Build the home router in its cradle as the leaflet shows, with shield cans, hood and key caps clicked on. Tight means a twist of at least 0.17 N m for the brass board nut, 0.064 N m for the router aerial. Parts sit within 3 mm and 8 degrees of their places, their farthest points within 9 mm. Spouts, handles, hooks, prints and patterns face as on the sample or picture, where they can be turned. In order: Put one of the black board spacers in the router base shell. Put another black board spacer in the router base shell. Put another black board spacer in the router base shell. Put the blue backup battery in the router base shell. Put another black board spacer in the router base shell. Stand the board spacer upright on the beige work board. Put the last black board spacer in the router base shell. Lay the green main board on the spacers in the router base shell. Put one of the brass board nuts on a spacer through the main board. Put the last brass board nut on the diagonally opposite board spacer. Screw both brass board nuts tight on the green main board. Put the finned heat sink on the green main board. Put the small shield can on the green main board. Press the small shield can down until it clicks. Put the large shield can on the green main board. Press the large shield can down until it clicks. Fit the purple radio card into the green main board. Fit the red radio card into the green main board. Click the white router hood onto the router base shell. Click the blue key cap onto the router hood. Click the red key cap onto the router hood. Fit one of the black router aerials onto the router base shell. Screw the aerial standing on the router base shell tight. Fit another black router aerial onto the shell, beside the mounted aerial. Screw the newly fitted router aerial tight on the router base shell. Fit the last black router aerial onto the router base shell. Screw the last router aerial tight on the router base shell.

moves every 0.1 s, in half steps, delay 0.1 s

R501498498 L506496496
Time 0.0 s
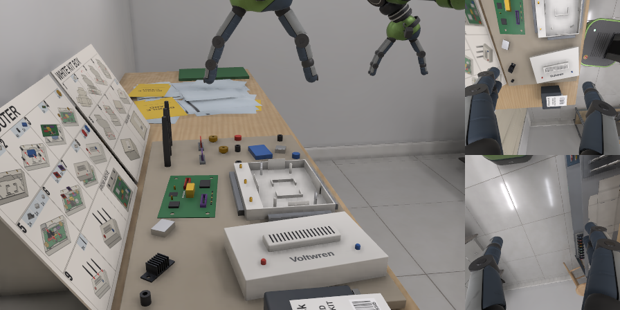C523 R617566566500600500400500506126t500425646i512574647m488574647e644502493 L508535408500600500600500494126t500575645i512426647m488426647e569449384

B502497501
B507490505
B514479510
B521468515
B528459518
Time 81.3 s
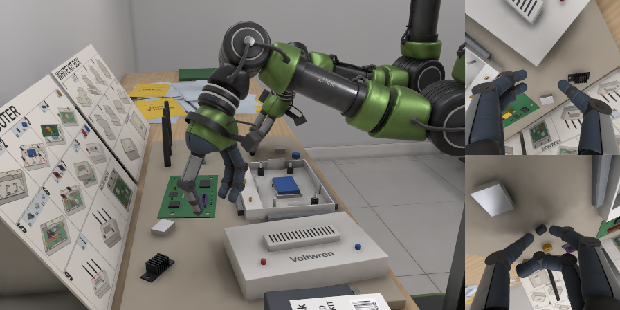C523 R510600508450587495470477408003t500478648i512519647m488478598e613562522 L490585404499600499433499426048t500533645i512468646m488468646e585554413

R500472496535474488500
R499484493549462481500t500501498
R497494492557454474500t500501499
R497498492559450470500t500501499
R498500495558450466500
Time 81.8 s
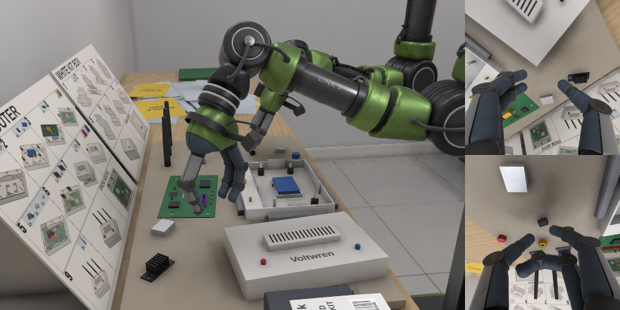C523 R510596507463592514496513401002t500479646i512519647m488478598e606562519 L490585404499600499433499426048t500533645i512468646m488468646e585554413

R498502495555450464500
R498504495552450461500
R499504493551450458500
R499504493548450454500
R499504493547450452500
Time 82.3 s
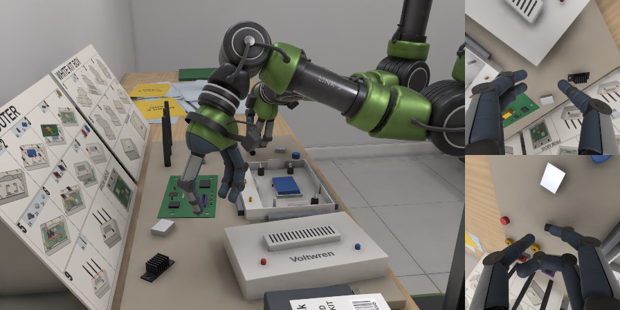C523 R509597507478590537536543417002t500479645i512519647m488478598e602562516 L490585404499600499433499426048t500533645i512468646m488468646e585554413

R498504495545452448500
R498506495542454445500
R498506495538456443500
R499506493536458444500
R500504496529464448500
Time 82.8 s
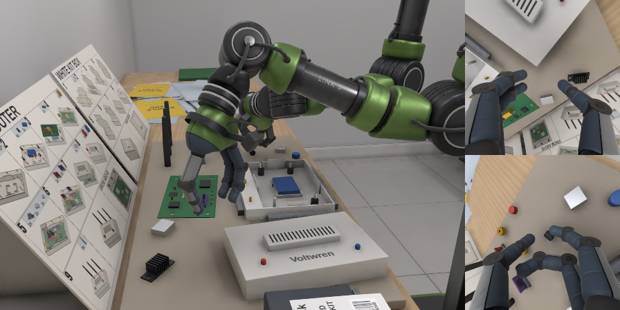C523 R509598506497578563580539455002t500479645i512519647m488478598e596561512 L490585404499600499433499426048t500533645i512468646m488468646e585554413

R500504496523472456500
R501502498515484474500
hold
hold
hold
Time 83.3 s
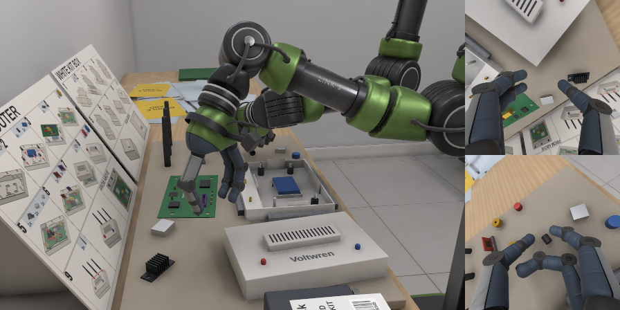C523 R509598505503570571592527470002t500479645i512519647m488478598e594560510 L490585404499600499433499426048t500533645i512468646m488468646e585554413

R503510499497486501500
R505520498497474501500
R506528496497468501500
R505526498499474502500
R503524499500484500500
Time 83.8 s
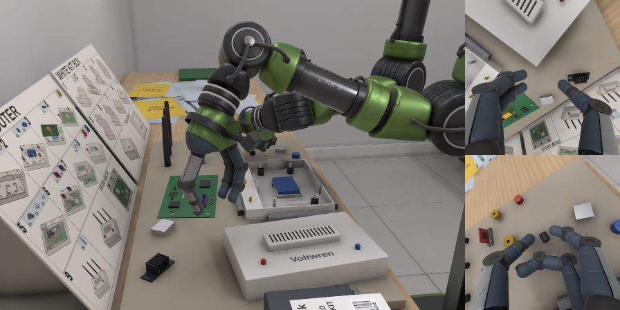C523 R509602505492571570595527484002t500479645i512519647m488478598e600561514 L490585404499600499433499426048t500533645i512468646m488468646e585554413

R502522501500492500500
hold
hold
hold
Rt500503501
Rt500504500i500497500
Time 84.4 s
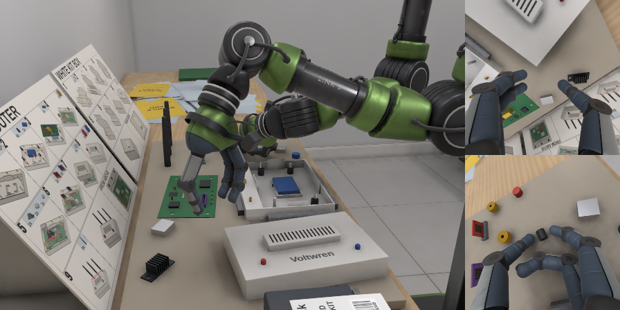C523 R509605505490571570596526487001t500480646i512519647m488478598e601561515 L490585404499600499433499426048t500533645i512468646m488468646e585554413

Rt500505500i500494498
Rt500506499i500493498
Rt500506499i500494498
Rt500506499i500495499
Rt500506499i500496499
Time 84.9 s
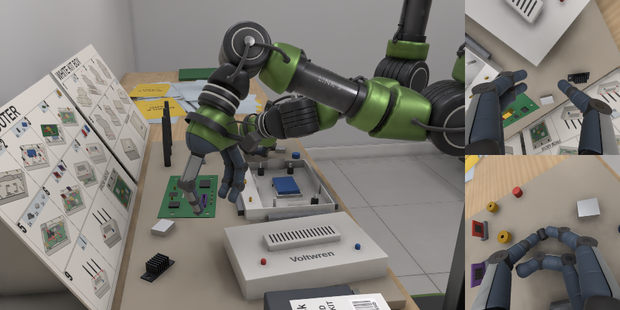C523 R509605505490571570596526487000t500487645i512512645m488478598e601561515 L490585404499600499433499426048t500533645i512468646m488468646e585554413

hold
Rt500506499i500496499
hold
hold
R503500499i500495499
hold
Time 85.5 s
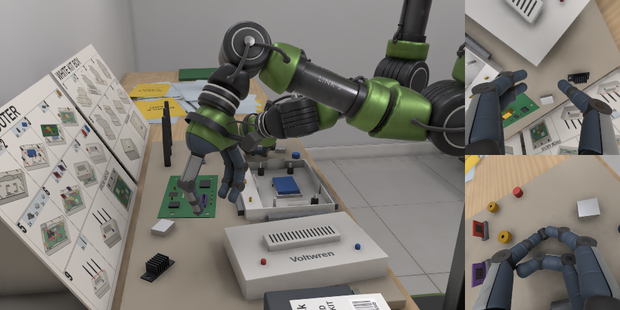C523 R509605505490571570596527487000t500489646i512513646m488478598e601561515 L490585404499600499433499426048t500533645i512468646m488468646e585554413

R502498501498500499500
R502484501492500498500
R501472503481500498500
R500468504465504494500
R501474507449506491500
R500482509440508491500
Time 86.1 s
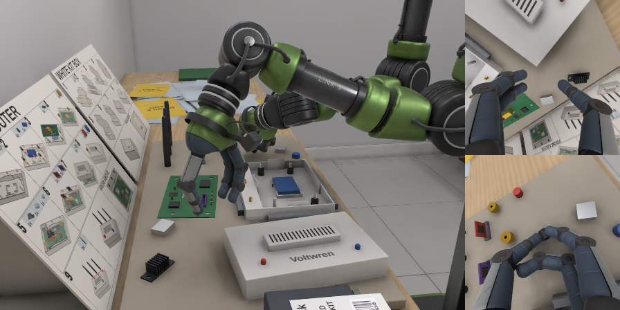C523 R509602505491577563596523485000t500491646i512512646m488478598e602562516 L490585404499600499433499426048t500533645i512468646m488468646e585554413

R500488509435506491500
R500490509435506491500
R500492509435506491500
R500492509435508493500
R502494510435508493500
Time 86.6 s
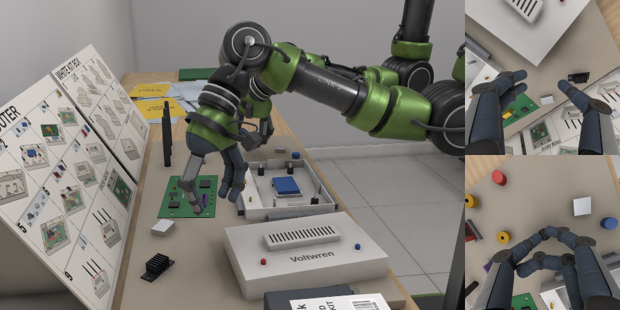C523 R509600506501599516596504472000t500491646i512512646m488478598e606562519 L490585404499600499433499426048t500533645i512468646m488468646e585554413

R501496512435508493500
R501496512434506495500
R499498511434506495500
R500498509433506497500
R502500510435508498500
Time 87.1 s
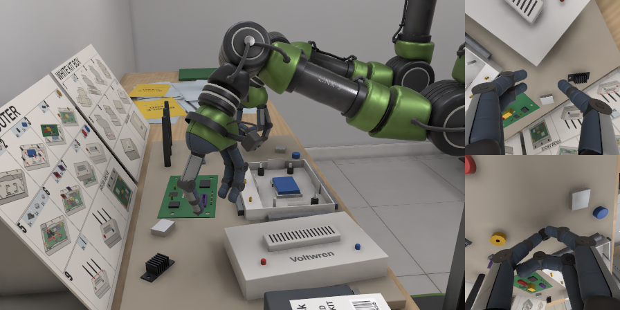C523 R509599507506594468594484470000t500491646i512512646m488478598e607562520 L490585404499600499433499426048t500533645i512468646m488468646e585554413

R502500510436508498500
R502506510444506497500
R501510507454504498500
R500508504471502500500
R502504501
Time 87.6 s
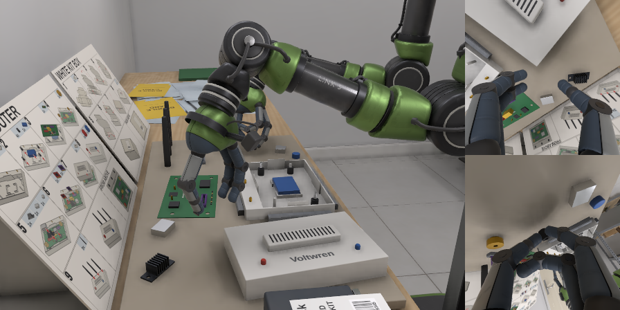C523 R509600508505573431592470475000t500491646i512512646m488478598e606562521 L490585404499600499433499426048t500533645i512468646m488468646e585554413

hold
hold
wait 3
R503500499
R503504499
R503506499
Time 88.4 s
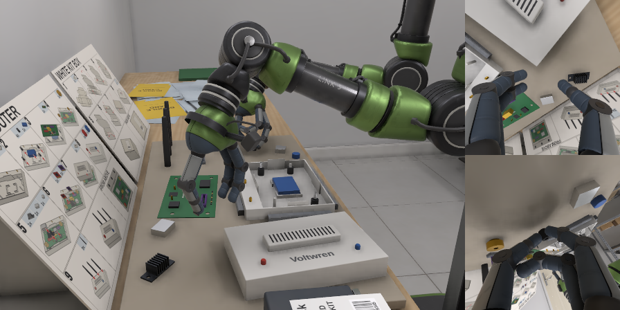C523 R509600508505570429592469476000t500491646i512512646m488478598e606562521 L490585404499600499433499426048t500533645i512468646m488468646e585554413

R501508498
R500508500
R500508500
R502508501
R503508499
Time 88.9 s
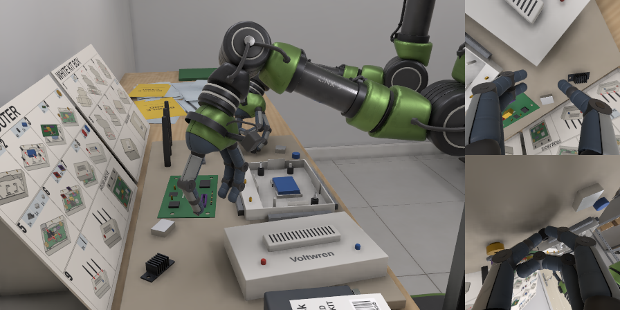C523 R509602508505570429592469476000t500491646i512512646m488478598e606562521 L490585404499600499433499426048t500533645i512468646m488468646e585554413

R503506499
R503506499
hold
hold
hold
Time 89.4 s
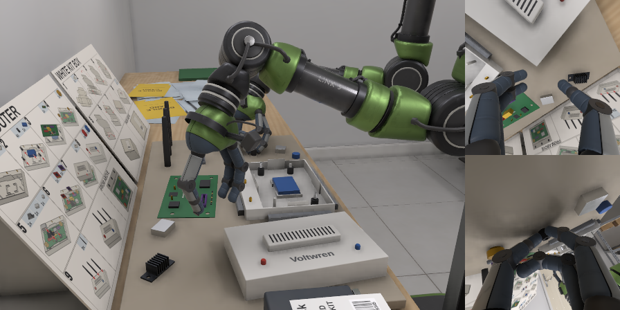C523 R509603508505570429592469476000t500491646i512512646m488478598e606562521 L490585404499600499433499426048t500533645i512468646m488468646e585554413

Rt500497499i500503499
hold
hold
Rt500497499i500504500
Rt500496499i500503501
Rt500496500i500502501
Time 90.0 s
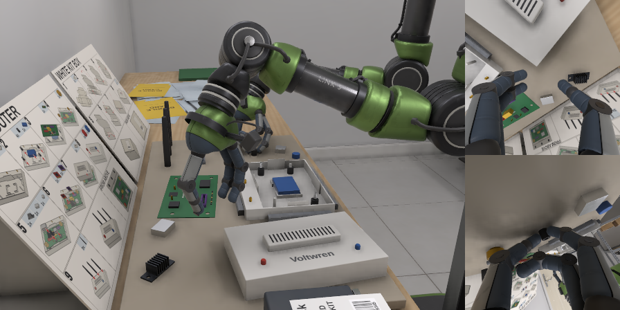C523 R509604508505570429592469476000t500489644i512517646m488478598e606562521 L490585404499600499433499426048t500533645i512468646m488468646e585554413

Rt500493502
Rt500491503
Rt500491503
Rt500491503
R500502500t500491503
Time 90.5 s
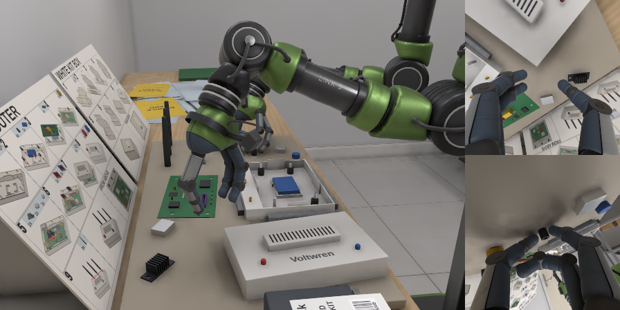C523 R509603508505570429592469476000t500485644i512518646m488478598e606562521 L490585404499600499433499426048t500533645i512468646m488468646e585554413

Rt500491503
hold
R500502500t500491503
R499494502
R500482504
R498462508t500491502
R498446513
R499436515t500502499
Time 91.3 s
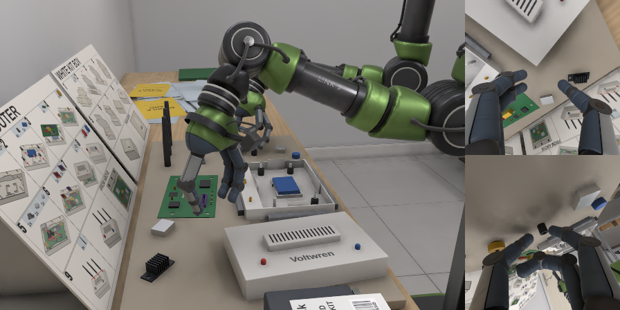C523 R509598509505570429592469476005t500476647i512518646m488478598e605562521 L490585404499600499433499426048t500533645i512468646m488468646e585554413

R502438514t500505499
R502454510
hold
hold
hold
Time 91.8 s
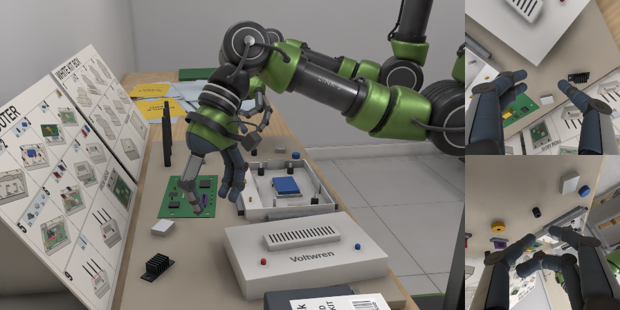C523 R509590511505570429592469476001t500480646i512518646m488478598e603562522 L490585404499600499433499426048t500533645i512468646m488468646e585554413

hold
Rt500495500
Rt500493501
Rt500493501
Rt500493500
Rt500494500
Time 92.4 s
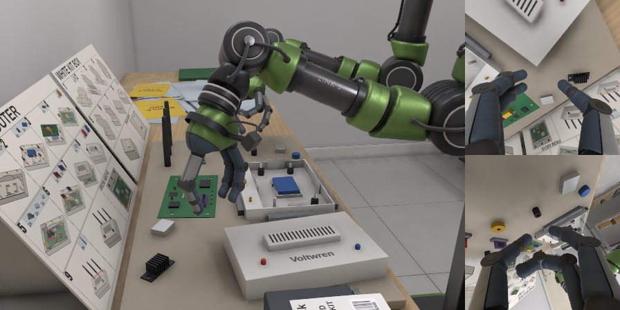C523 R509590511505570429592469476008t500473647i512518646m488478598e603562522 L490585404499600499433499426048t500533645i512468646m488468646e585554413

Rt500494500
Rt500493500
Rt500493500
Rt500493500
Rt500494499
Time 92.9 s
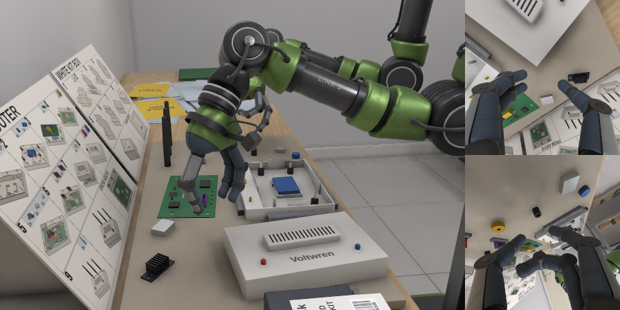C523 R509590511505570429592469476018t500463647i512518646m488478598e603562522 L490585404499600499433499426048t500533645i512468646m488468646e585554413

Rt500494499
Rt500494499
hold
Rm500502505
hold
